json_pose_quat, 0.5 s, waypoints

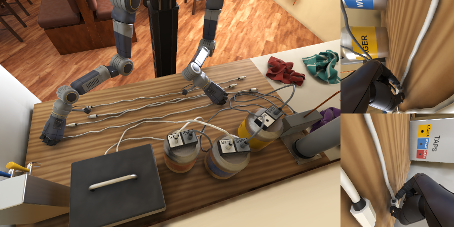R 450 -692 12, 0 -75 -66, 100 -1 1, 3, tips 15 34 124, 16 59 125, 6 44 71, -9 40 62, -21 39 56. L 460 161 12, -6 74 -67, -99 -10 -2, 2, tips 14 -34 124, 16 -59 125, 6 -43 71, -10 -40 63, -21 -39 57. Base. Camera 885 -253 736, -50 15 -85, 28 96 0
{"right": {"position": [0.450, -0.692, 0.012], "rotation": [0.293, 0.651, 0.639, -0.287], "gripper": 0.003, "thumb": [0.015, 0.034, 0.124], "index": [0.016, 0.059, 0.125], "middle": [0.006, 0.044, 0.071], "ring": [-0.009, 0.040, 0.062], "little": [-0.021, 0.039, 0.056]}, "left": {"position": [0.460, 0.161, 0.012], "rotation": [0.279, -0.680, 0.610, 0.295], "gripper": 0.002, "thumb": [0.014, -0.034, 0.124], "index": [0.016, -0.059, 0.125], "middle": [0.006, -0.043, 0.071], "ring": [-0.010, -0.040, 0.063], "little": [-0.021, -0.039, 0.057]}, "base": [0.000, 0.000, 0.000]}

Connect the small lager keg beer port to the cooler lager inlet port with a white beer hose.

{"right": {"position": [0.408, -0.689, 0.053], "rotation": [0.291, 0.656, 0.636, -0.284], "gripper": 0.000, "thumb": [0.017, 0.049, 0.119], "index": [0.018, 0.045, 0.121], "middle": [0.006, 0.044, 0.066], "ring": [-0.009, 0.040, 0.058], "little": [-0.021, 0.040, 0.053]}, "left": {"position": [0.415, 0.162, 0.059], "rotation": [0.259, -0.709, 0.622, 0.209], "gripper": 0.000, "thumb": [0.017, -0.048, 0.120], "index": [0.019, -0.044, 0.120], "middle": [0.006, -0.043, 0.066], "ring": [-0.010, -0.040, 0.058], "little": [-0.021, -0.040, 0.053]}}
